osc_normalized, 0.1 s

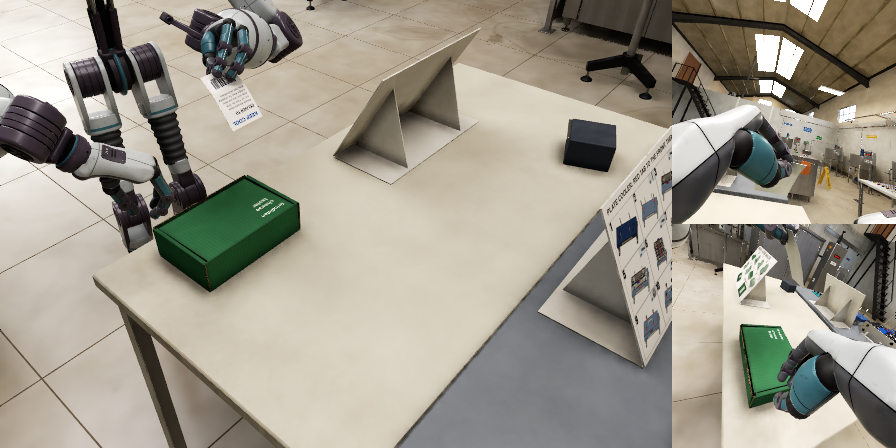R 702 -198 963, -14 9 -99, 41 91 3, 18, tips 21 38 153, 30 77 155, 6 77 155. L 656 13 1158, 76 -55 -35, -62 -44 -65, 0, tips 22 -50 152, 30 -64 154, 6 -73 152. Base. Camera 1611 -396 1618, -63 45 -63, 58 81 0

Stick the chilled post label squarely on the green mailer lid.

[0.060, 0.024, -0.020, -0.004, -0.031, 0.125, 0.69, 0.000, 0.000, 0.000, 0.000, 0.000, 0.000, 0.000, 0.000, 0.000, 0.025, -0.051, -0.131, 0.000, 0.000, 0.000, 1.00, 0.000, 0.000, 0.000, 0.000, 0.000, 0.000, 0.000, 0.000, 0.000, 0.000, 0.000, 0.000]
